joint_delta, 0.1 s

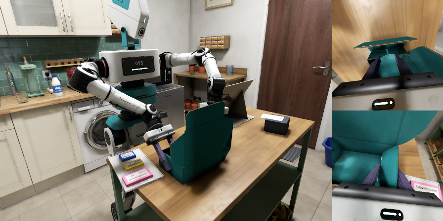R joints 90 24 -125 101 -151 59 110, 586 -115 36, 71 0 -71, 0 -100 0, 56. L joints 98 14 -122 59 -58 62 126, 590 90 82, 2 -18 -98, 100 1 2, 54. Torso joints 398. Base. Camera 1118 -525 504, -77 55 -32, 59 80 -4

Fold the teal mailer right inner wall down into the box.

R496514497497490488497490 L483495495493499498496501 T499 B500500500
